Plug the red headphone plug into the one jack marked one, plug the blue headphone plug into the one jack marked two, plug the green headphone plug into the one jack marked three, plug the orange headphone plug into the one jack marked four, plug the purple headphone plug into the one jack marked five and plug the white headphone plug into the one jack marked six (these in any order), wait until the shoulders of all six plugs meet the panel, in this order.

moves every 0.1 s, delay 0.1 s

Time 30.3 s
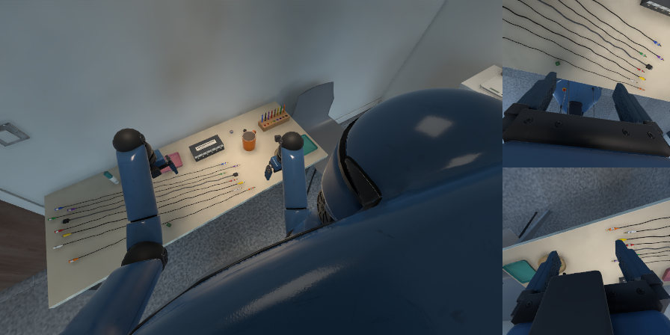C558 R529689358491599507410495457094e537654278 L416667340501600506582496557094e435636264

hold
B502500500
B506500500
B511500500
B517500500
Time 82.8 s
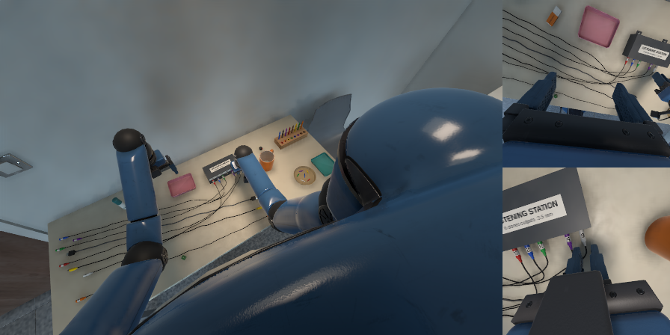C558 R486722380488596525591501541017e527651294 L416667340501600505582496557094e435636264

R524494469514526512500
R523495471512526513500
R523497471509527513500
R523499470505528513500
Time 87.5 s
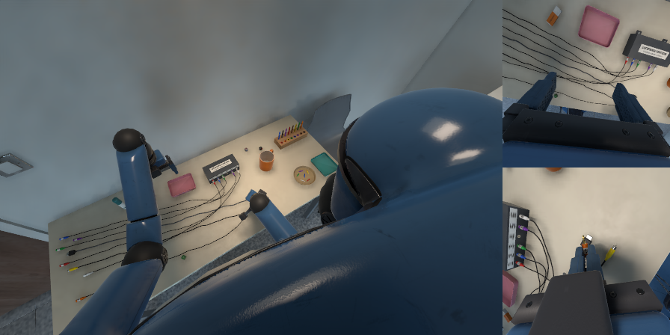C558 R504720345494586550586530458008e552650252 L416667340501600506582496557094e434636264

R472501524502471490500
R472502524497471488500
R473503524493472487500
R472503524490473486500
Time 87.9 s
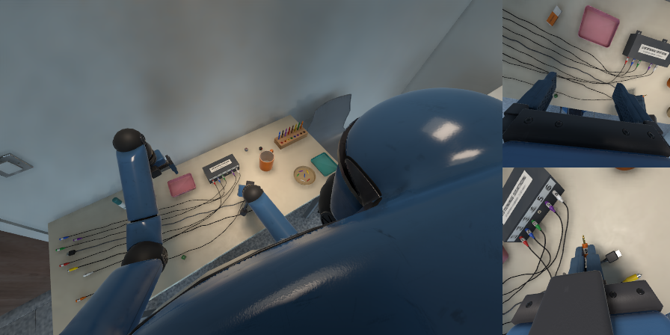C558 R492721355485586549598517501008e544653262 L416667340501600506582496557094e435636264

R472504524488474487500
R472507525487476488500
R473512525488478490500
R480516519492484494500
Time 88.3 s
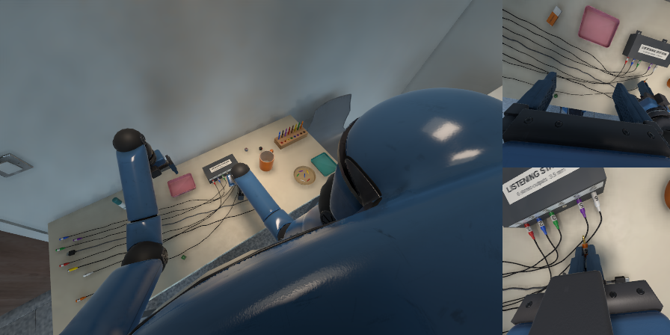C558 R480723366487595527593502537008e530653284 L416667340501600506582496557094e435636264

R489517513496492498500
R494512510
R495505509
R497501505
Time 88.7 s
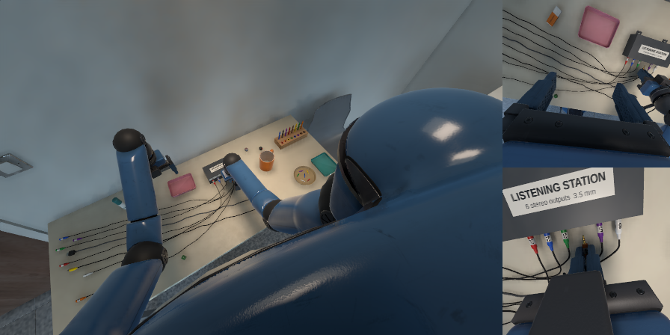C558 R473730373489598517586500551008e521649298 L416667340501600506582496557094e435636264

hold
R499500500
hold
hold
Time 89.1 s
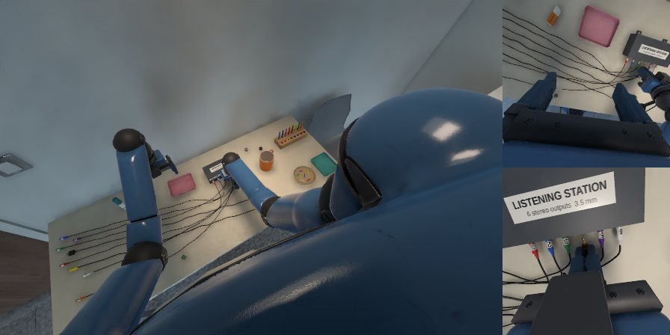C558 R472731375489598518586500551008e520648300 L416667340501600506582496557094e435636264

R499499502
R498499503
R498500504
R498501503
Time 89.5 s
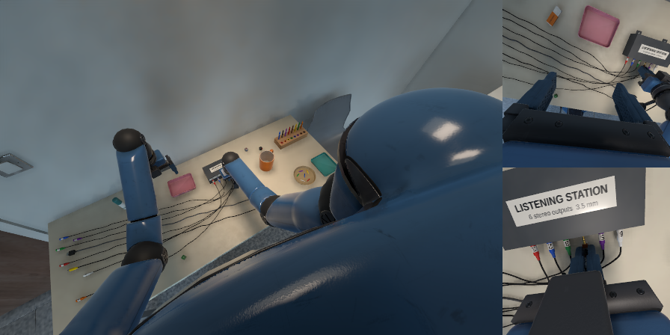C558 R472730376489598518586500551008e519648301 L416667340501600506582496557094e435636264

R497500504
R497500504
R498500504
hold
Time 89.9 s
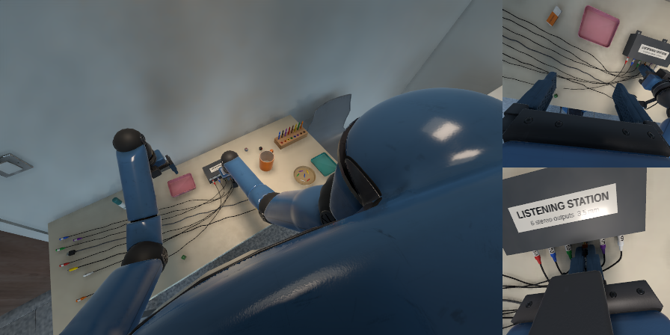C558 R471731377489598518586500551008e518647303 L416667340501600506582496557094e435636264

hold
hold
R497500504
R495500507
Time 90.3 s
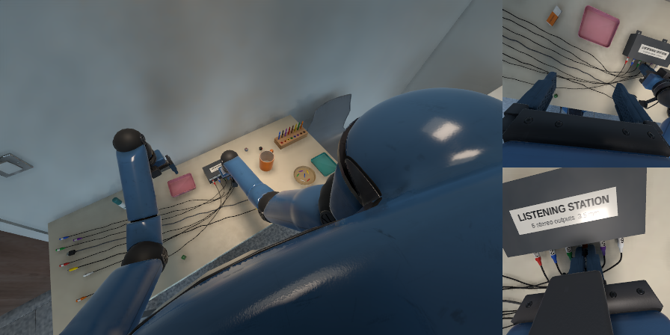C558 R470731377489598518586500551008e518646304 L416667340501600506582496557094e435636264

R494500510500499500500
R493500512
R494500510501500500500
hold
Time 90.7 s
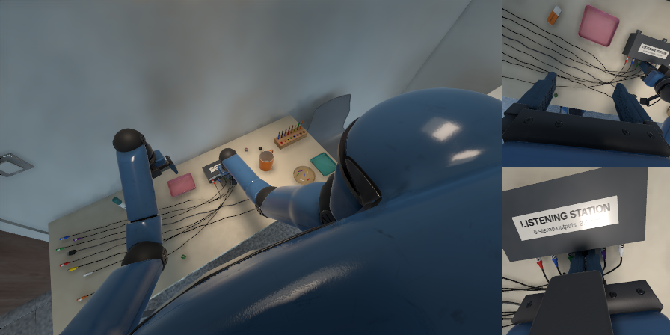C558 R469731380490598516586500552008e515644308 L415667340501600506582496557094e434636265

hold
R498500504
R500500500
R500500499
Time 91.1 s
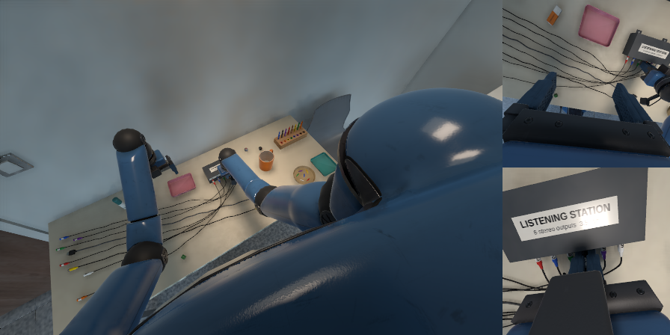C558 R469731380490598517586500551008e515645308 L415667340501600506582496557094e434636265

R500500499
hold
hold
R500500499500500500515
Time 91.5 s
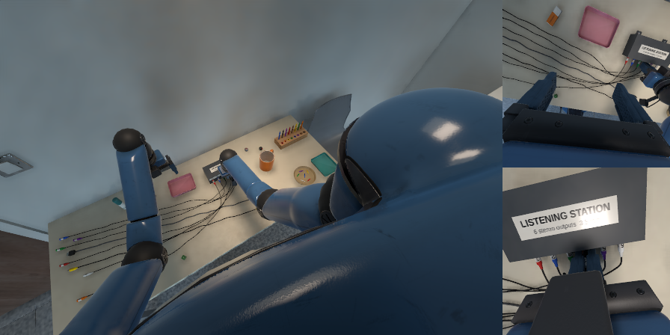C558 R470731379490598518586500551008e516645305 L416667340501600506582496557094e435636264

R500500499500500500509
hold
hold
R500498499500500500507
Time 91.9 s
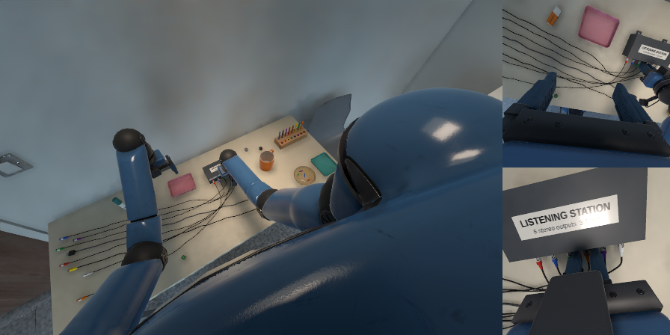C558 R470731379490598518586500551023e516646305 L416667340501600506582496557094e435636264

R501491498
R503483496501500501500
R505475492504500503500
R506470488507500504500
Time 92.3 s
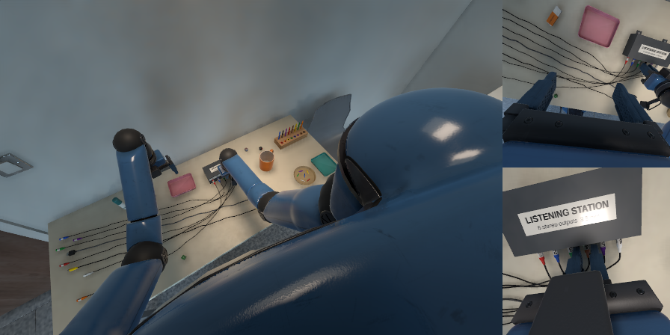C558 R470727378489598518586500551021e518647302 L416667340501600506582496557094e435636264

R507470484510500507500
R509472481513500509500
R510474480515500510500
R509474480515500510500
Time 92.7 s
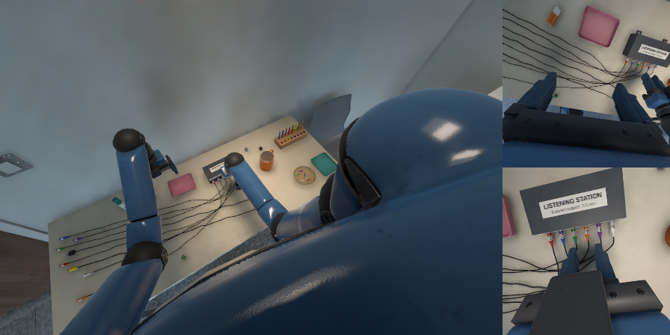C558 R473714371480593532586501551030e529653286 L416667340501600506582496557094e435636264

R508476482512500508500
R507479484509500506500
R505487491505500504500
hold
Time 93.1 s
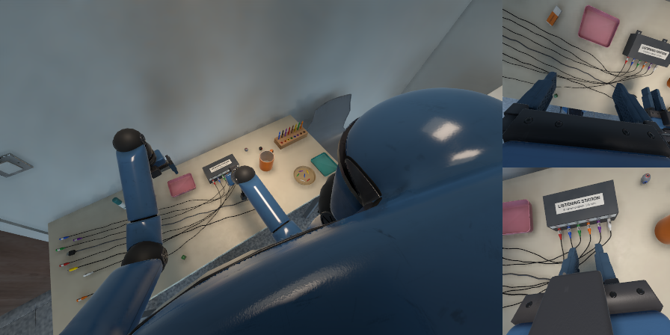C558 R477704363469582548586502552030e540654269 L416667340501600506582496557094e434636264

R500500500
hold
hold
hold
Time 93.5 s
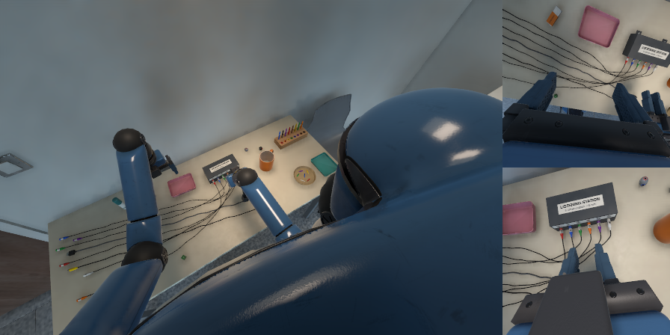C558 R477703362468581549586502552030e541654267 L416667340501600506582496557094e435636264

hold
hold
hold
hold
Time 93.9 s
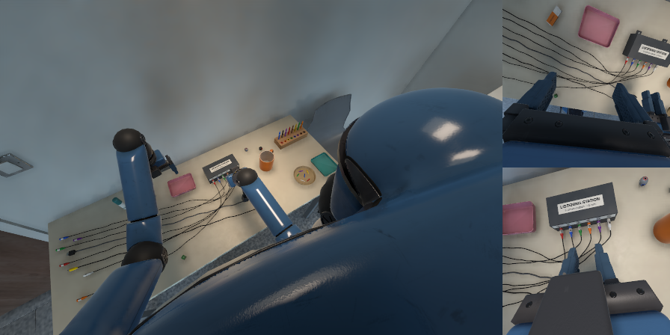C558 R477703363468581549586502552030e541654267 L416667340501600506582496557094e435636264

hold
hold
hold
hold
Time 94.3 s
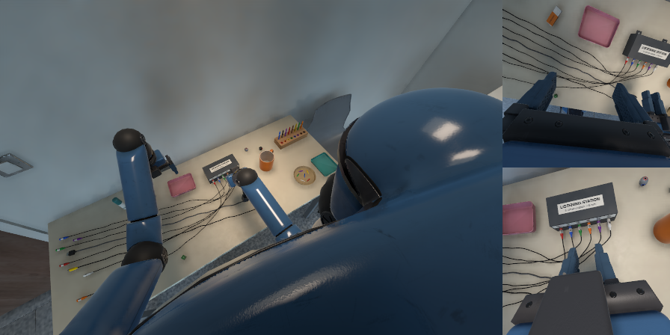C558 R477703362468581549586502552030e541654267 L416667340501600506582496557094e435636264

hold
hold
hold
hold
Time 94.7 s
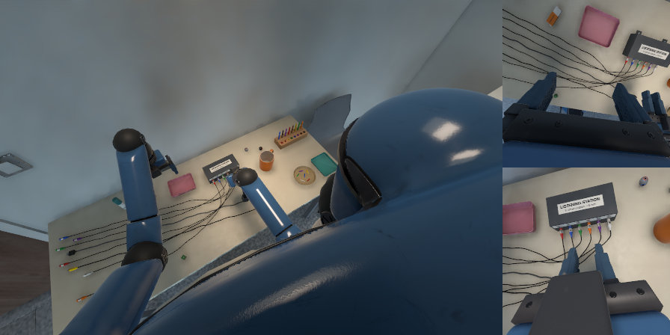C558 R477703362468581549586502552030e541654267 L416667340501600506582496557094e435636264

done
